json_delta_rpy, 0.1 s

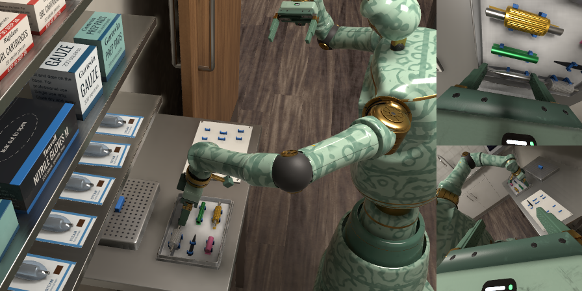R 405 -94 325, 4 88 -48, 96 -16 -21, 110. L 562 396 14, 26 4 -96, -14 99 0, 89. Camera 117 1461 1189, 24 -73 -63, -95 -32 0

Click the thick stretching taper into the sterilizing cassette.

{"right": {"position": {"x": 0.0, "y": -0.1, "z": 0.0}}, "left": {"position": {"x": 0.4, "y": -0.3, "z": -1.1}, "grip": 0.72}}
